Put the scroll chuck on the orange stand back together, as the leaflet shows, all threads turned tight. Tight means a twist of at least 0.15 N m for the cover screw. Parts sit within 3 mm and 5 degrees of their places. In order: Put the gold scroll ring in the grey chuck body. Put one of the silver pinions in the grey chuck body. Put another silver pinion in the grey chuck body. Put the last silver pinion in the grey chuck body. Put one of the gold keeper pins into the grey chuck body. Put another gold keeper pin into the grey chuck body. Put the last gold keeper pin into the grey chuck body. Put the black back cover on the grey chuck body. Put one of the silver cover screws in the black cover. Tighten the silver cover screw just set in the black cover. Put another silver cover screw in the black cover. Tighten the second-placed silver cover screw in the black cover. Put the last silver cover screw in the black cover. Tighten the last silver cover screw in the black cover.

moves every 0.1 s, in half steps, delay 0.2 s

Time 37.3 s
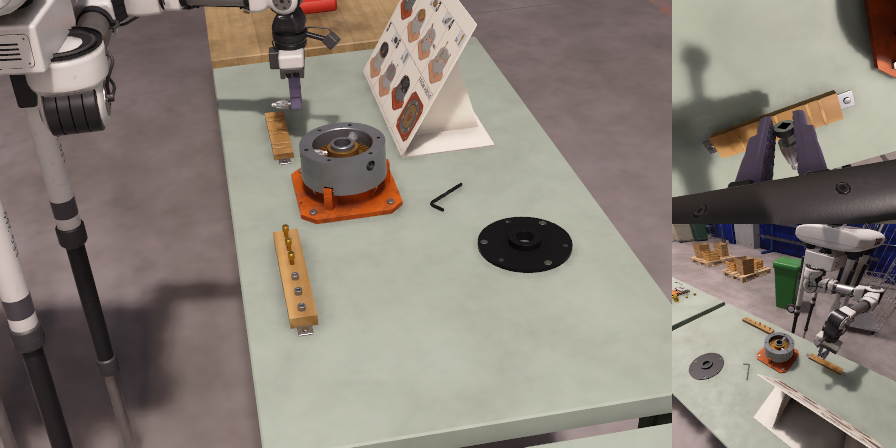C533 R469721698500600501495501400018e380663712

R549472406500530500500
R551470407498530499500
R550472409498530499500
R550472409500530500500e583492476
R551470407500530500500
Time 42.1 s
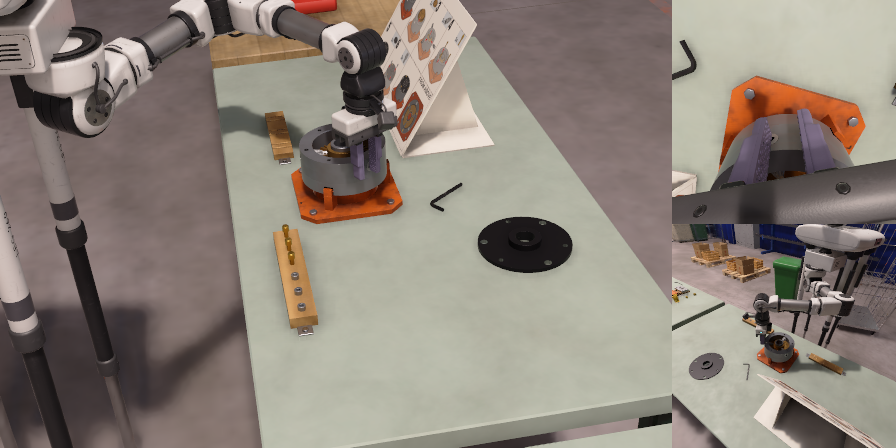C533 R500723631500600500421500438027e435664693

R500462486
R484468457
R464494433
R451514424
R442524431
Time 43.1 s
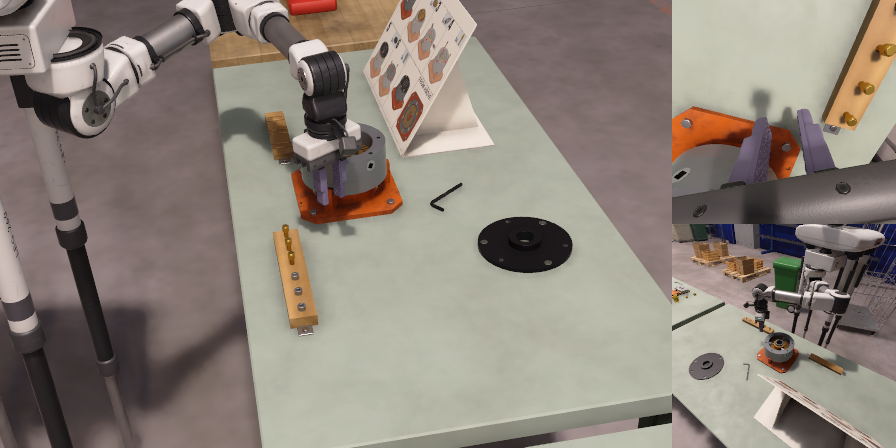C533 R480725610500600501422500438026e438662690

R434520496
R462510500
R488502500
R500500500
hold
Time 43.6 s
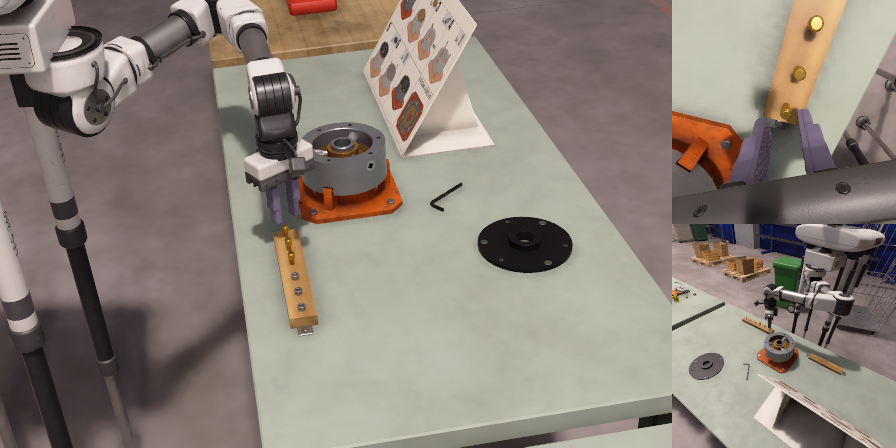C533 R464729608500600501422500438026e435663693

R500502500
R500512500
R500524500
R498528499
R498526499
R500516500
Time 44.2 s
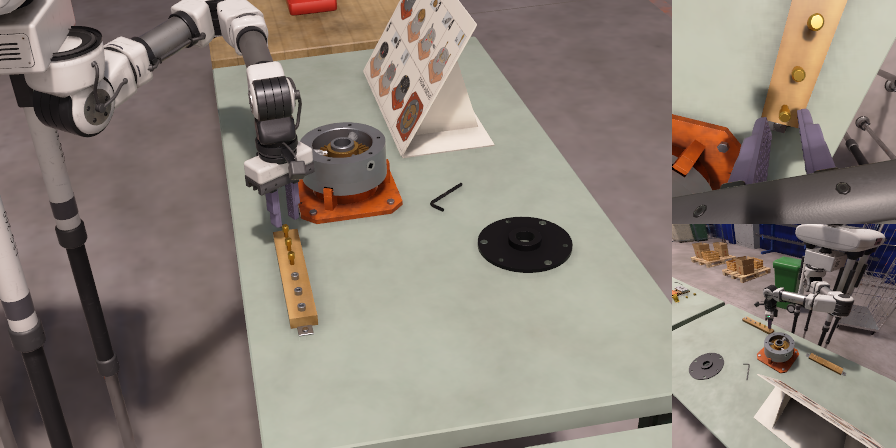C533 R463733608499600500422500438026e436665693

hold
hold
R500500500500500500474
hold
hold
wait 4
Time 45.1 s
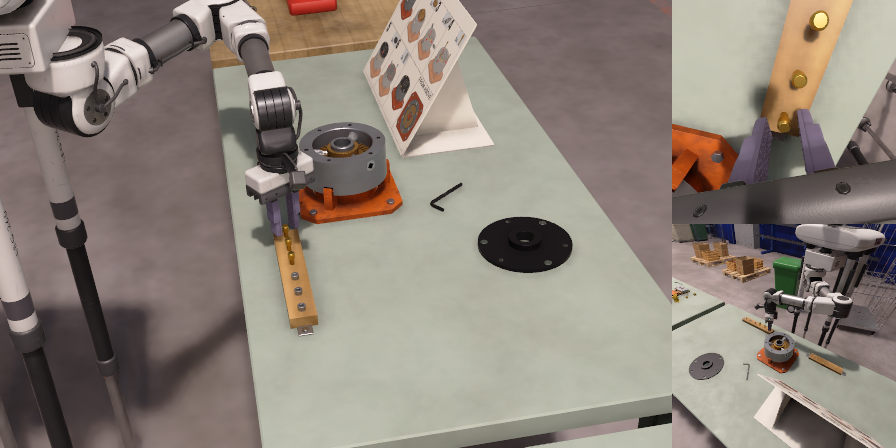C533 R463736608500600501422500438026e436666693

hold
hold
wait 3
R500472500
R500442500
R501416506
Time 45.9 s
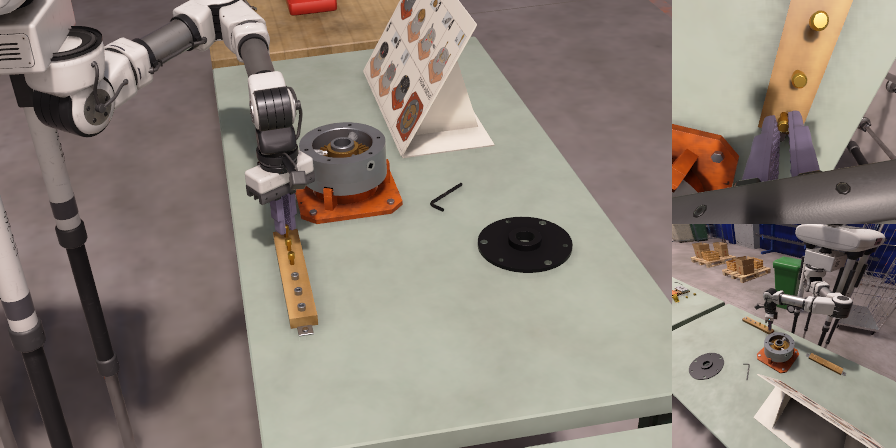C533 R463735608499600500422500438011e436665693

R507404516500500500500
R519410540
R532428562
R541456582
R548480594
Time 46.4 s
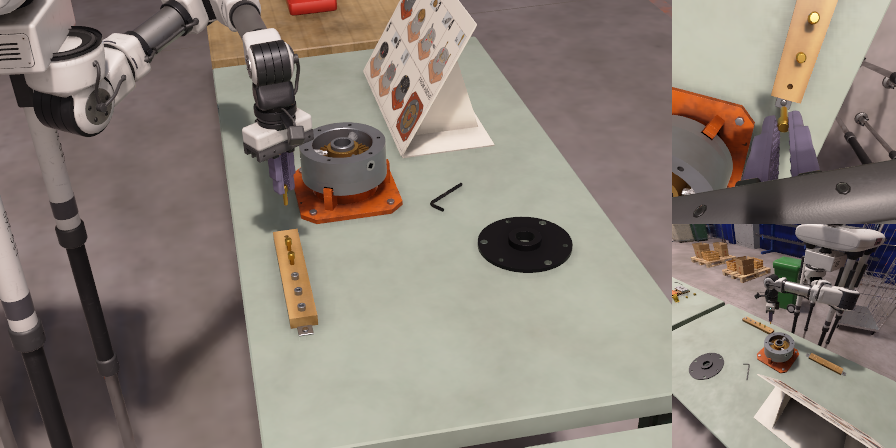C533 R466713614500600500421500438011e428655697

R552494598
R552498598e461522525
R552500598
R552500598
R550502597
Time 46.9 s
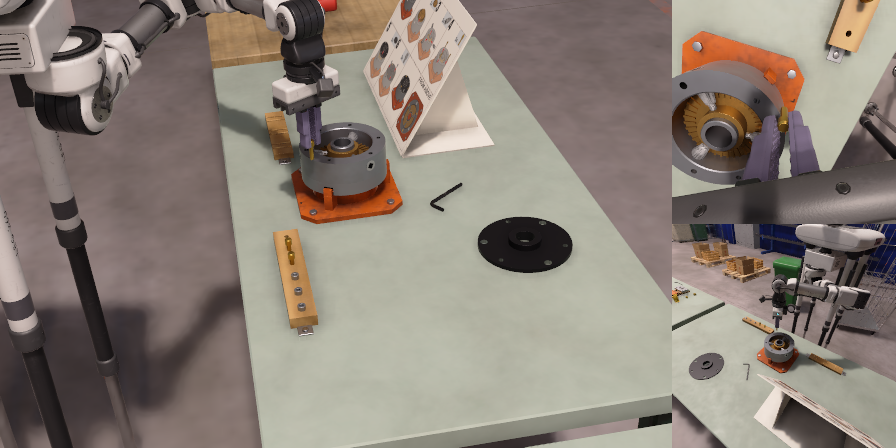C533 R479708639500600500421500438011e416660704

R551502596
R548500589
R539500577
R522500547
R508500517
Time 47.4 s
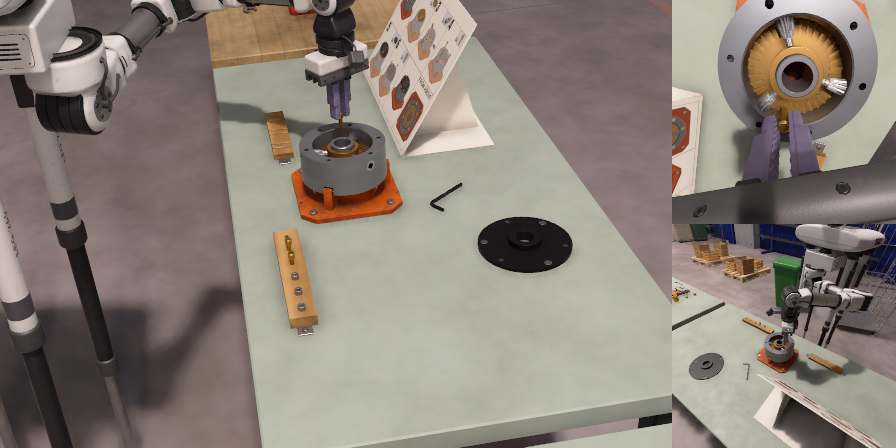C533 R492708664500600500422500438011e412662706

hold
hold
hold
R501506498
R499512497498500499500
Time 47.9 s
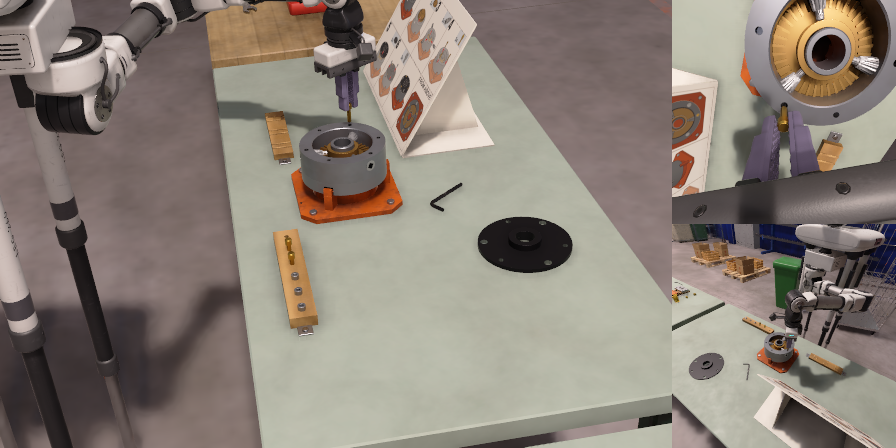C533 R493709668500600501422501438011e412662706

R498516499
R499516502
R500510500
hold
hold
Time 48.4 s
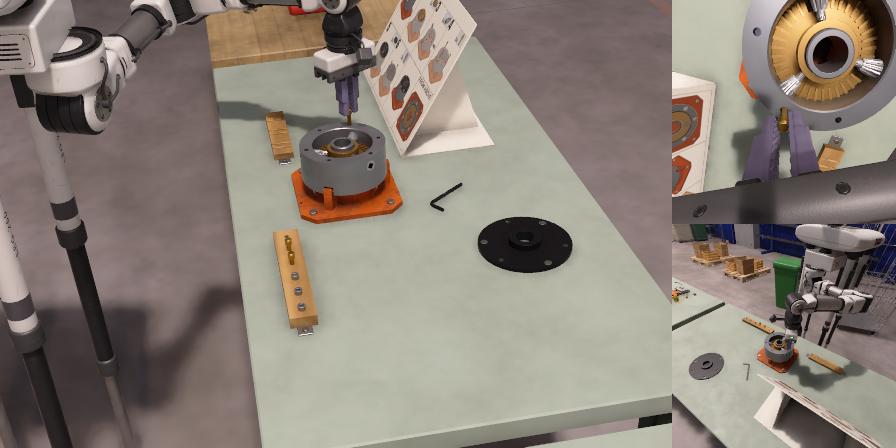C533 R493712668501600500422500438011e412664706

R500512500
R500524500
R500528500
R500524500
R500516500
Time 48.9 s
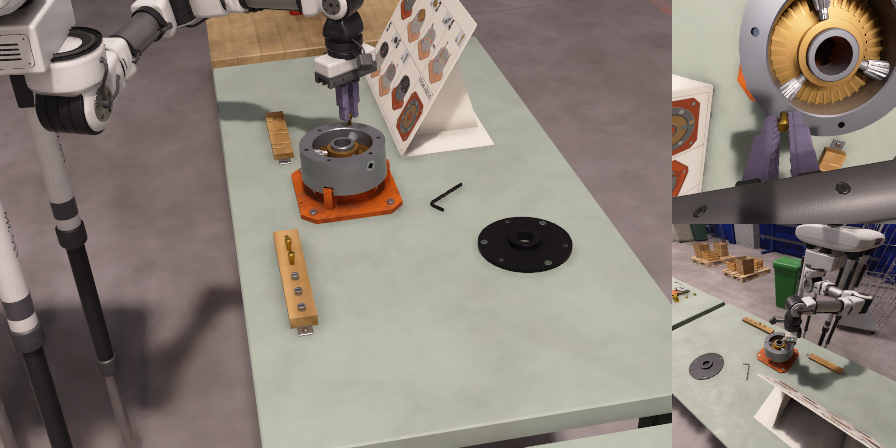C533 R493716668500600500421500438011e412665707

hold
hold
R500506500499500502513
hold
hold
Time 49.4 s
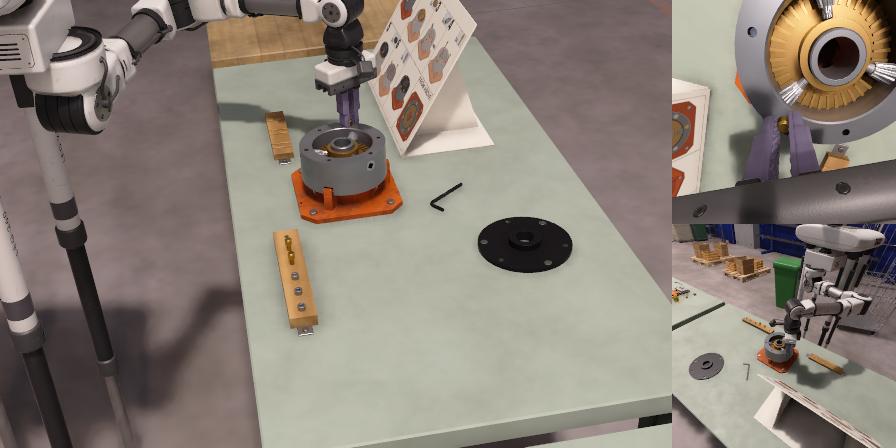C533 R493717668501600500421501438011e412666707

hold
hold
hold
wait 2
R502474501
R499446497
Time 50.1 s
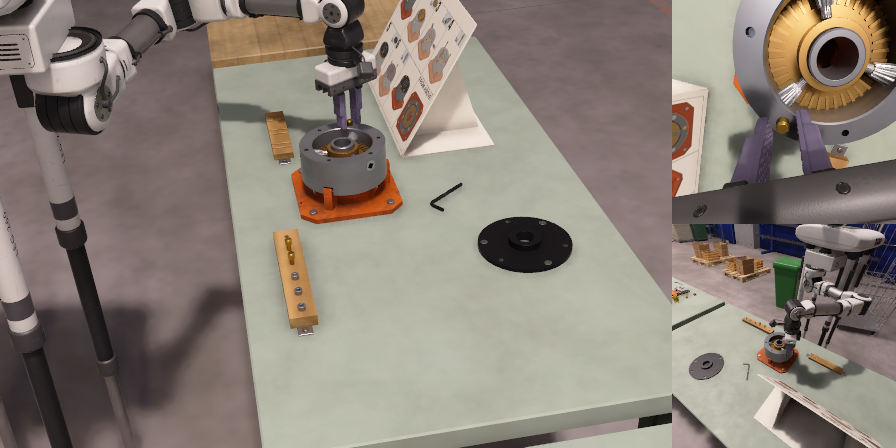C533 R493718668500600500421500438023e412666707

R490432475
R480440450500500500503
R470474427
R464510414
R461528407
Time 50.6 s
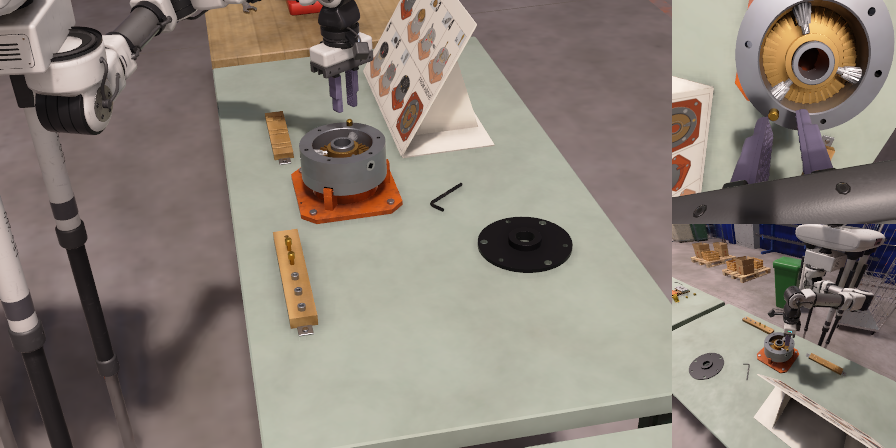C533 R491704661500600500422500438024e413659705

R461532407500500500500
R461532407e532510487
R461530407e540510481
R461530407e546508475
R461530407
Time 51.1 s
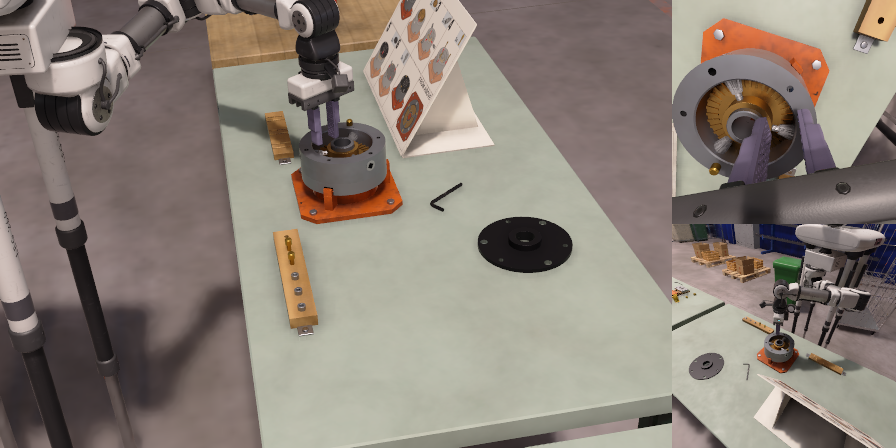C533 R481712636500600500422500438027e421660702

R461530407
R463530408
R463532408500500500500
R462536413
R470542432
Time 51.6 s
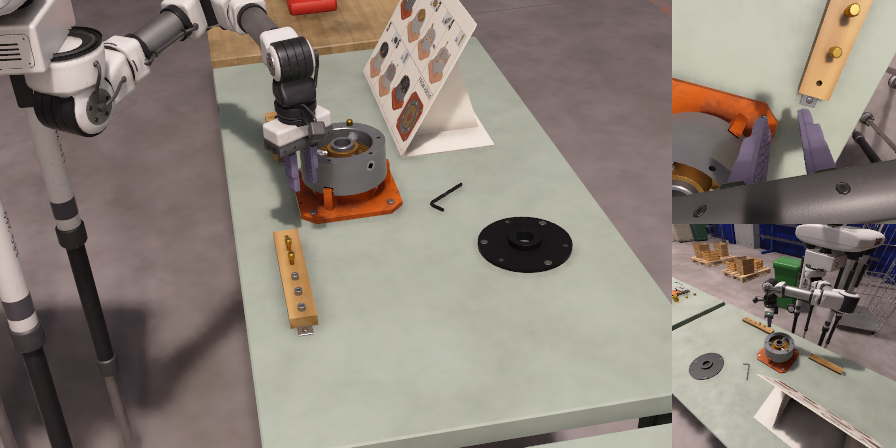C533 R471720611500600500422500438027e436661692

R481544455
R490530478
hold
hold
hold
